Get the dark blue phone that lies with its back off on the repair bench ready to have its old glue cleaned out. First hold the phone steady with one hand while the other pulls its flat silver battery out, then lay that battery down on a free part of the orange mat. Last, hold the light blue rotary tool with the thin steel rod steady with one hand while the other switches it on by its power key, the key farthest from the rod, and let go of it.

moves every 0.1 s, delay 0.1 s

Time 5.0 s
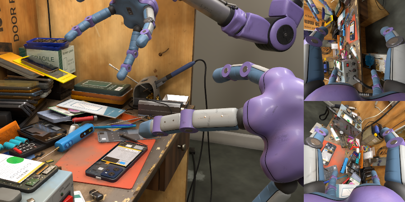C520 R473537452450549429420506560195t500390679i609500679m500609679r391500679 L523557359452555568587538531195t500610679i610500679m500390679r390500679

hold
Rt500509504i495500502m500495502r505500502
Rt500544512i477502509m500477509r523501509
Rt500583508i450504512m499450512r550502512
Rt500608487i440505509m499440510r560503510
Rt500592472i444503503m499444503r556503503
Ri466502499m500466499r534502499
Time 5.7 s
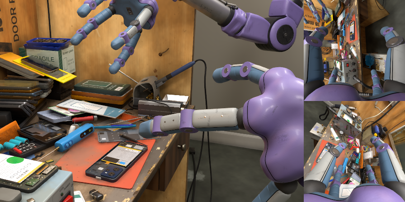C520 R473537452450549429420506560078t500471689i568504691m499569691r431502691 L523557359452555568587538531195t500610679i610500679m500390679r390500679

Rt500520487i492501500m500489499r511501499
Rt500506495i498500499m500500499r502500499
Rt500495504i494498490m500491490r509499490
Rt500486510i489496469m501491468r509497468
Rt500481513i497495448m501494449r506497449
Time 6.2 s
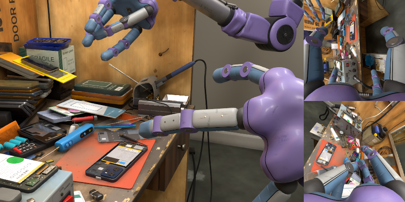C520 R473537452450549429420506560000t500524664i536505689m499536689r465503689 L523557359452555568587538531195t500610679i610500679m500390679r390500679

Rt500484510i506497454m501505453r492498454
Rt500487508m501500470r492499476
Rt500494503i506500494m500504488r493499494
Rt500495502i503500497m500503496r496500496
Rr497500496
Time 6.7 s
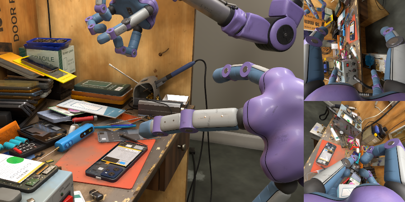C520 R473537452450549429420506560008t500504677i533500634m500532635r469500636 L523557359452555568587538531195t500610679i610500679m500390679r390500679

Li503500499r497500499
Li513500495r487500495
Li523500489r477500489
Li529500483r471500483
Li523500484r477500484
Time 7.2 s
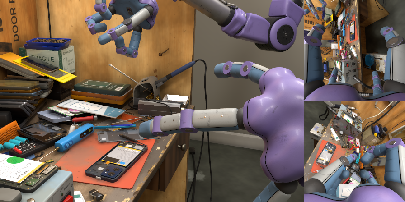C520 R473537452450549429420506560014t500500678i535500632m500534632r466500632 L523557359452555568587538531195t500610679i622500674m500390679r378500674

hold
Li507500494r493500494
hold
Lt500499500m500501500
R500502500502498501500 L499502504498502501500t500488500m500512500
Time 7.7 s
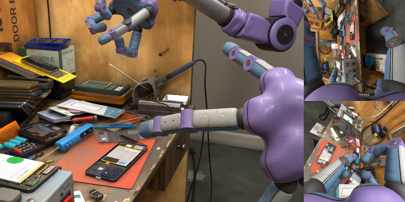C520 R473537452450549429420506560014t500500678i535500632m500534632r466500632 L523557359452555568587538531195t500610679i646500657m500390679r354500657

R501505499504496504500 L497505509496504502500m500512500
R501508499506494506500 L494509516494506503500t500489500m500511500
R502510498508492507500 L492512522491509505500t500494500m500511500
R502511498509490508500 L490513527489511506500t500495500m500511500
R502512498509489508500 L489513528488512506500t500495500m500511500
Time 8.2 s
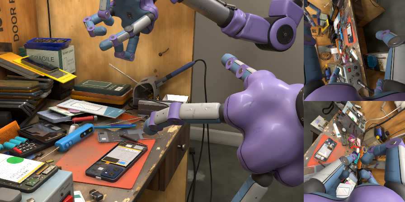C520 R473540451452552429415495553014t500500678i535500632m500534632r466500632 L521561365455559568587545519171t500595679i646500657m500405679r354500657

R502513498510489509500 L489512527488512506500t500494500m500511500
R502513498510489509500 L489510527488512506500t500493500m500511500
R503513498509488510500 L490508527488512506500t500492500m500511500
R503513499509488510500 L490508526488512506500t500492500m500511500
R503514499509488509500 L489507525489512506500t500492500m500512500
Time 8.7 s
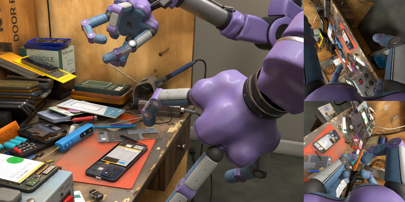C520 R475548450458557429409470529014t500500678i535500632m500534632r466500632 L515568381463569562581557485140t500584679i646500657m500424679r354500657

R503512498509487509500 L489506524489512506500t500492500m500512500
R503512499509487509500 L488505523488512507500t500492500m500512500
R504513499509487509500 L488505521488513507500t500492500m500512500
R504513499509487509500 L488504520488513506500t500492500m500511500
R504513499508487509500 L488504518488512506500t500489500m500505500
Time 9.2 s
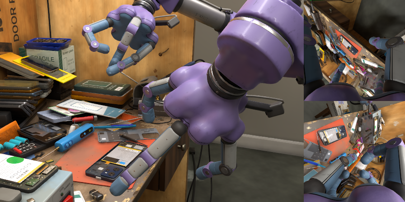C520 R477555449465562430413451501014t500500678i535500632m500534632r466500632 L509571393468577555567560455110t500572679i646500657m500441679r354500657

R504512499508487509500 L488504517489512506500t500488500m500504500
R504512499508486509500 L487505516489512505500t500488500
R504512499507486509500 L487505515488513505500t500495499i499500501m500509498r501500501
R504512500507486509500 L488505515488513505500t500482494i496500503m500529490r504500503
R504512499507486509500 L488504514489513505500t500492498i499500501m500509498r501500501
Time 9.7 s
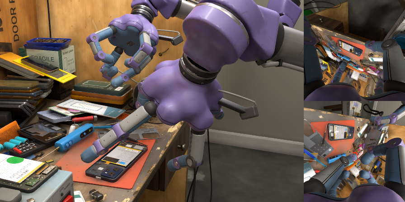C520 R479561449471567431426439472014t500500678i535500632m500534632r466500632 L502574401471585545546553429086t500557679i646500658m500451678r354500658

R504512499507486509500 L488505513489514504500t500499501i501500499m500491502r499500499
R505511500506486509500 L488505513489514504500
R505511500506486508500 L488505512489514504500m500488503
R505512500506486508500 L489505512490514503500
R504511499506485509500 L489505511490514503500i502500498r498500498
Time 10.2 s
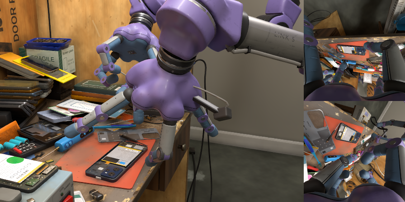C520 R482568448478571433447433447014t500500678i535500632m500534632r466500632 L496577408475590535521540411085t500552679i644500659m500448679r356500659

R505511500505485509500 L490505511490515503500
R505512500505485508500 L491505511490515502500
R505514500505486508500 L491503512490515502500i503500497r497500497
R504515499504487508500 L491503512490515502500
R502520499503489506500 L492502511490515502500
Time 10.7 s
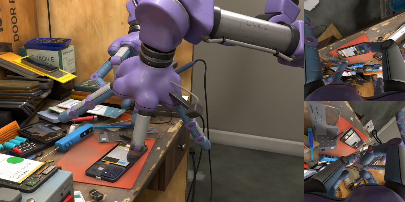C520 R485575448484574435475433430014t500500678i535500632m500534632r466500632 L491579413479595524493523403085t500553679i644500660m500447679r356500660

R499527499502493503500 L492501512491515501500
R498528500501497501500 L492501512491515501500
R498524500 L492501513491515501500
R498515500 L493503515492513501500
R499507500 L492507518493511500500
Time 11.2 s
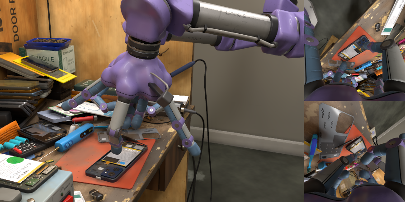C520 R484587448487575435484434427014t500500678i535500632m500534632r466500632 L487580419483598514466507406085t500553679i643500660m500447679r356500660

L492509519496507500500
L493510518
L496509512
L498504505
hold
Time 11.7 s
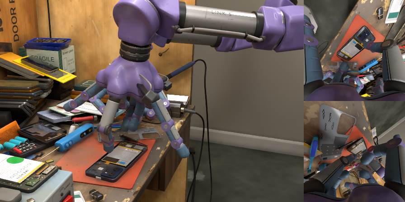C520 R484588448487575435484434427014t500500678i535500632m500534632r466500632 L484585427484598510458503409085t500553679i643500660m500447679r356500660

hold
R500501500 L500501500
R499508498 L500503501
R498515497 L500506503
R498515497 L500508504
R499512498 L499508504
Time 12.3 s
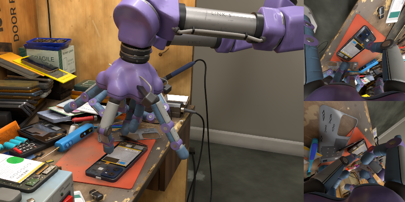C520 R484590447487575435484434427014t500500678i535500632m500534632r466500632 L484586428484598510458502409085t500553679i643500660m500447679r356500660

R500510499 L499508504
R500510500 L499508504
R500510501 L500507503
R500509501 L500505502
R501508500 L500504502500501500500
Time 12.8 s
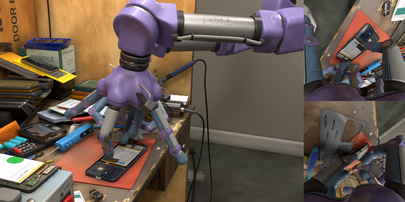C520 R483597447487575435484434427012t500503677i535500632m500534632r466500632 L483590430484598510458503409085t500553679i643500660m500447679r356500660

hold
hold
Rt500491506
Rt500490506
Rt500489507 L500505500
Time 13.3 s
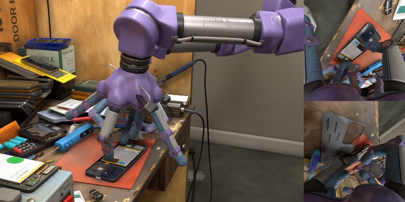C520 R483598447486575435484433427008t500507675i535500632m500534632r466500632 L483591430484598510457503410085t500553679i643500660m500447679r356500660

Rt500490506 L499510500
Rt500489506 L499511500
Rt500485507 L500507500
Rt500484508 L500506501
Rt500487507 L500507501
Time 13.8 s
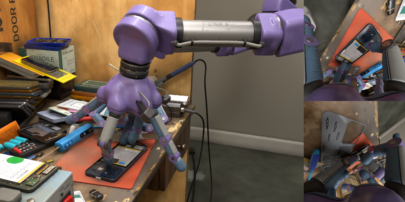C520 R483597447486575435484433427009t500505676i535500632m500534632r466500632 L483594430484598510457502410085t500552678i643500660m500447679r357500660

Rt500484508 Lt500496501i503500498m500506500r498500498
Rt500487506 Lt500490501m500512500
Lt500490501m500512500
Rt500483508 Lt500492500m500503500r497500497
Rt500482509 Lt500494498i499500501m500509497r498500498
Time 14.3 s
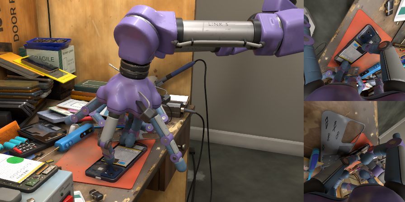C520 R483597447486574435484433427010t500504676i535500632m500534632r466500632 L483595430483598509457501410065t500543679i645500658m500458679r358500661

Rt500481509 Lt500488496i493500506m500519493r501500500
Rt500481509 Lt500481492m500529488r504500503
R501507500t500480509 Lt500481492i492500506m500529487r506500505
Rt500481509 Li492500506r505500504
Rt500481509 L501501500i492500506r504500503
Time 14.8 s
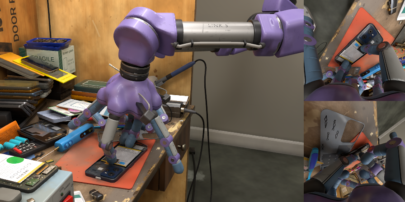C520 R483597447486574435485433427012t500502677i535500632m500534632r466500632 L483595431484598510457502410060t500540678i638500664m500460678r366500668

L501499500i492500505
Rt500481509 L500497500i492500505r503500502
L500494500i492500505
Rt500480509 L500491500i492500505
L499489499i491500505r501500500
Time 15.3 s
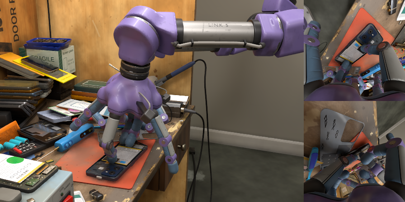C520 R483597447486574434485433427012t500502677i535500632m500534632r466500632 L483594431484598510457502410060t500540678i626500672m499461679r370500671

L499489500i494500503m501516492r501500501
Rt500482509 L499492501t500508505i519500488m500478511r487500490
L499491500t500511506
Rt500481509 L499494499t500513506i518500488
Rt500478509 L499498499500500500500t500503501i510500492r492500493
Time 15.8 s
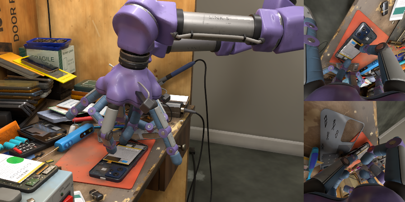C520 R483597447486574434484433427012t500502678i535500632m500534632r466500632 L483589429484598510457502410051t500538679i638500665m500467677r360500663

Lt500497499i507500494
Rt500477510 Lt500497499
R500501500500500500500t500480509
Rt500481509
Rt500481508
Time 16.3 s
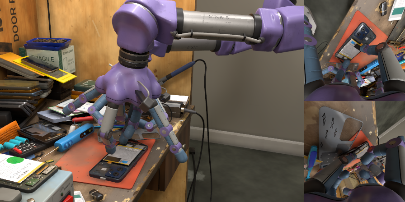C520 R483596446486574434485433428016t500498679i535500632m500534632r466500632 L483589429484598510457502410055t500538679i645500658m500463679r355500658

Rt500481508
Rt500482508
R501504501 Lt500509499m500490500
R501501502502500499500t500484507 L500501500499499499500t500512499m500487500
R502500503502500498500t500486505 L501502501499499498500t500510500
R505501503503500496500t500490504 L501503502498499497500
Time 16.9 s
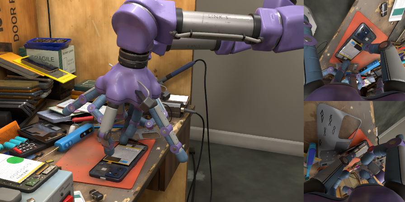C520 R483594446486574434484433427022t500493683i535500632m500534632r466500632 L483589429485598509458502409074t500547678i646500658m500454679r354500658

R506504503503499495500t500493503 L502503501498498497500
R506507502503499496500t500490504 L502503501498498497500
R505510502503500497500t500494503 L502502501498499497500
R504512501502500497500t500495502 L502502501498499497500
R504514501t500494503 L502503501498498497500
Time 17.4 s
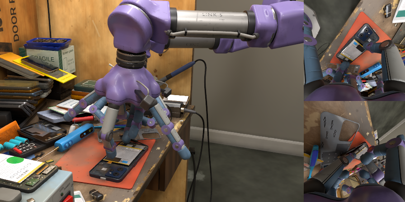C520 R485595447490577437481437425018t500497681i535500632m500534632r466500632 L484590430490599506460501408080t500550679i646500658m500450679r354500658

R503515500t500492504 L502503501498498497500
R503515499 L501501501498499497500
R503516498t500488506 L501502500498499498500
R503516498t500482509 L501502500499499498500
R502515497t500479510
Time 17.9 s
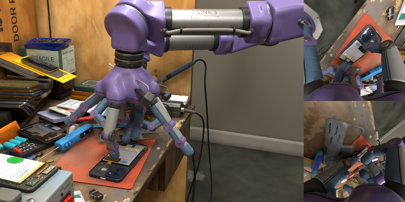C520 R485598449491577437481437425006t500509674i535500632m500534632r466500632 L485591430494600502463499407080t500550679i646500658m500450679r354500658

R502513496t500477511
hold
Rt500474513
Rt500476512
Rt500475513
Rt500474513 L499501500
Rt500472514
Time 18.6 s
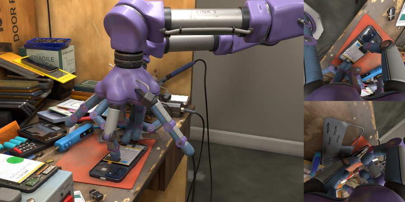C520 R485599448491577437481436425005t500509673i535500632m500534632r466500632 L486591430495600502463500407080t500550679i646500658m500450679r354500658

L499501500
Rt500471514
Rt500467515
Rt500465515
Rt500465515 L499504500
Rt500467514 L499509501
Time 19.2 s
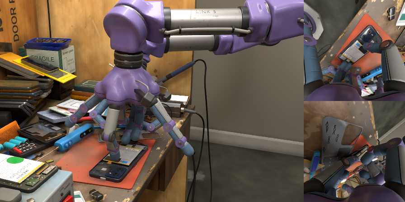C520 R485598447490577437481436426007t500507675i535500632m500534632r466500632 L485592430495600502463500407080t500550679i646500658m500450679r354500658

Rt500466514 L499510500
Rt500464515 L499508500
Rt500464515 L499505500
Rt500463515 L500505500
Rt500463515
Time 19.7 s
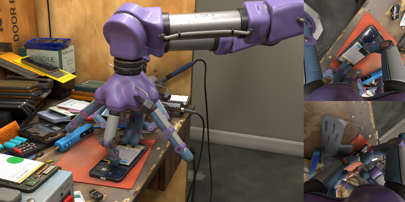C520 R485598447491577437481436426009t500505675i535500632m500534632r466500632 L485595431495600502463500407079t500549679i646500658m500451678r354500658

Lt500501500m500500501
Rt500461516i499501500 Lt500497500m500502501
Lt500489500m500511500
Lt500497499m500504499
R504516502t500461516 Lt500486495i497500502m500521493r505500504
Rt500461516 Lt500477489i494500505m500534484r508500506
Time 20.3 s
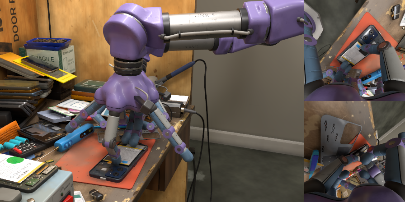C520 R485597447491577436481436426011t500504675i534500632m500534632r466500632 L485595431495600502463500407068t500543679i646500658m500455679r354500658

Rt500462515 Lt500473488i492500506m500538481r508500506
Rt500465514 Li492500506r508500506
L499501500i492500506r508500506
L500499500i492500505r508500505
Rt500466514 L500497500i492500505r508500505
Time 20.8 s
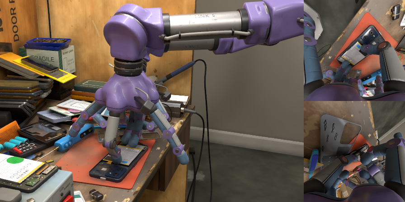C520 R485597447491577437481436426011t500503675i534500632m500534632r466500632 L485596431495600502463500407060t500540677i635500666m501460678r365500666

L499495501i492500505r508500505
Rt500467514 L498494500i492500505r508500505
L499493499i492500505r508500504
Rt500469515 L499491499i491500504r508500504
Rt500468515 L498491499r507500503
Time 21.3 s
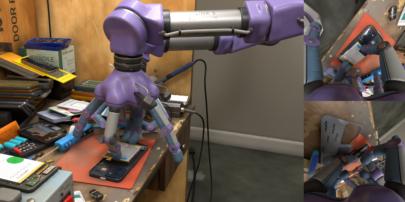C520 R485597447491577437481436425010t500504674i534500632m500534632r466500632 L485593430495600502463500407060t500540677i623500673m501460678r378500674

Rt500470514 L496489497i495500502
Rt500471513 L495488495
Rt500472513 L497491496
Rt500473513
Rt500472513
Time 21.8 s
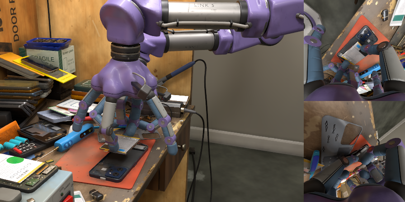C520 R485598447491577437481436425008t500506675i534500632m500534632r466500632 L484587429495600502463500407060t500540677i616500677m501460678r384500676

Rt500470513
Rt500469514
hold
Rt500468515
Rt500467514 L499500499
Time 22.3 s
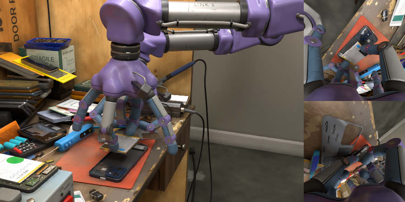C520 R485598447491577437481436425008t500506675i534500632m500534632r466500632 L484587429495600502463500407060t500540677i616500677m501460678r384500676

hold
hold
Rt500467515
Rt500468514
R504513502 L499500499
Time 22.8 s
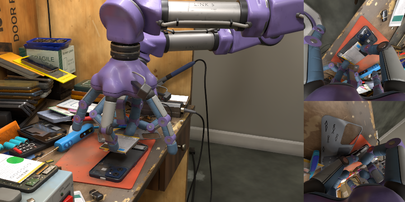C520 R485598447491577437481436425009t500506675i534500632m500534632r466500632 L484587429495600502463500407060t500540677i616500677m501460678r384500676

R503510505502502497500t500465514 L499499498
R501505508502504495500t500468514 L498498497
R500501512503508494500t500471513 L498497497
R499497515504511493500t500472513 L498497498500499500500
R499493515504514492500t500477510 L498497499500496501500
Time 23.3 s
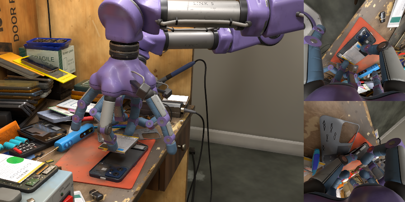C520 R484596449490578438473438426015t500499678i534500632m500534632r466500632 L483586428495600502463500407060t500540677i616500677m501460678r384500676

R498490514504516491500t500480507 L496497501501491502500
R497485514504518491500 L495497503502487502500
R495482514504518493500t500499501 L494497504502484502500
R494480514504518494500t500515495 L494496504503483503500
R494480514504518494500t500522492i501500500 L494496504503482503500
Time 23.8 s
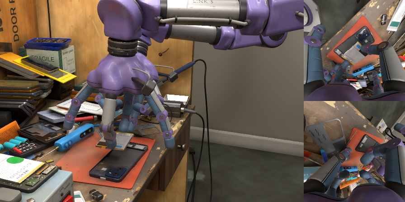C520 R482589457484583447444448435040t500474689i534500632m500534632r466500632 L481585428492600503480501402060t500540677i616500677m501460678r384500676

R493481514504518495500t500517493 L494497504503482503500
R493482514504518495500t500512495 L493497505504482503500
R493482513503518495500t500506497 L494498504504482502500
R492483512503518496500 L494499504504482502500
R491484511502518496500 L494500504504482503500
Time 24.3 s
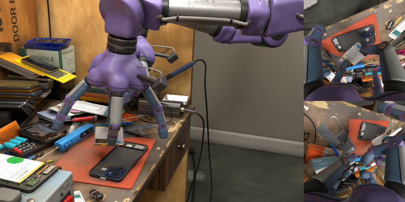C520 R479579465477588459421458456015t500499680i535500632m500534632r466500632 L478583431486599505514507401060t500540677i616500677m501460678r384500676

R491485510501519496500 L494501504504483503500
R490487509500519496500 L493502504505483502500
R490488507499518496500 L494503504505482502500
R490490506498518495500 L494502503505482502500
R490491505496518495500 L493502503505483502500
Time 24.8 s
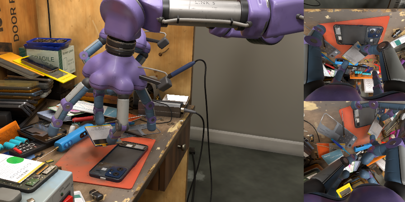C520 R473572470471590469407465485014t500500679i535500632m500534632r466500632 L474584433480598508545516412060t500540677i616500677m501460678r384500676

R489492504495518495500 L493502502505483502500
R490494503495517494500 L493502502505482502500
R491495502494517494500 L493503502506482502500
R493496501494517495500 L493503502506483502500
R497498500494517495500 L494503502505484502500
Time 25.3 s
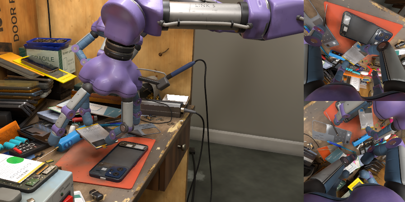C520 R468568472471591470405476519014t500500679i535500632m500534632r466500632 L470585434473596509570526434060t500540677i616500677m501460678r384500676

R499499499494517495500 L494503503505486502500
R500500500494517494500 L494506504504490502500
R500500500495517494500 L494508504503493501500
R500499500495517495500 L495512506
R500500500494517495500 L496512506
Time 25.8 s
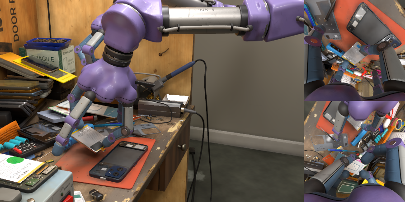C520 R467567472471591470414489551014t500500679i535500632m500534632r466500632 L467588436469594511582533454060t500540677i616500677m501460678r384500676

R500500500494517494500 L498511505
R500500500494517494500 L498507502
R500500500494517495500 L499506500
R500500500494518495500 L500505500500499500500t500476489i501500500m499535482r499500500
R500500500494518494500 L499502501t500485494i511500494m499523490r490500495
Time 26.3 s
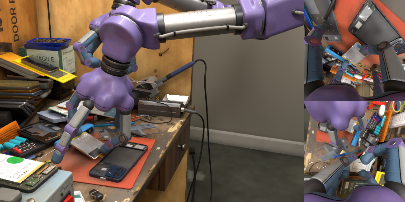C520 R467567472470590470435504575014t500500679i535500632m500534632r466500632 L465593438469594511583533454060t500540677i616500677m501460678r384500676

R500500499494517494500 L498500501t500500499i517500491m499503498r481500490
R500500500495517494500 L497499502t500507502i522500486m499493501r477500486
R500500500495515495500 L498498501t500510502i519500487m500490501r481500487
R500500500496511497500 L498496501t500510502i514500489r487500490
R500500500498506498500 L499492500t500509501m500492501
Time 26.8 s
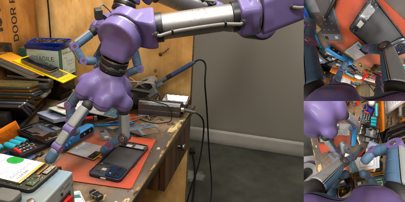C520 R467567472470590470463518591014t500500679i535500632m500534632r466500632 L464593439469594510583533455069t500545679i638500664m500456678r361500664

L500486500t500508500m500496500
R500500500 L500483500501500501500t500503500
L500483500504500502500t500499500
L500485499507499503500t500497500
L500486497510499505500
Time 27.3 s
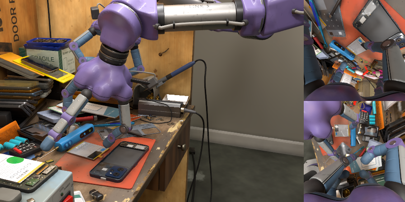C520 R467567472470590470468520592014t500500679i535500632m500534632r466500632 L464586439467594513583535456085t500554679i646500658m500449679r354500658

L501485496512499507500
L502484494513499508500
L504484496512500507500
L504486497509501506500
L503490498506501504500
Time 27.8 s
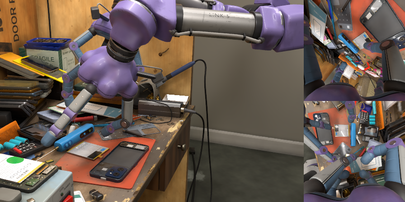C520 R467567472470590470468520592014t500500679i535500632m500534632r466500632 L465577437456585530578552466084t500552679i646500657m500448679r354500658

L501495499503500502500
hold
hold
hold
Lt500493502i492500507m500502502r510500508
Lt500471502i463498524m500508507r538499524
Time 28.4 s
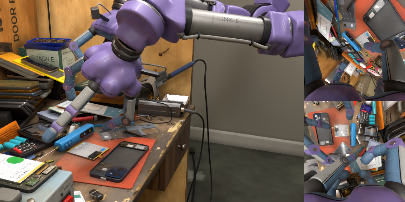C520 R467567472470590470468520592014t500500679i535500632m500534632r466500632 L465574437453581535576557469083t500552679i646500658m500448679r354500658

Lt500447495i425496533m499513510r573497532
Lt500431480i401495525m499511509r597497524
Lt500447478i425496511m499514503r574497511
Lm500510500
Lt500493495m500508499
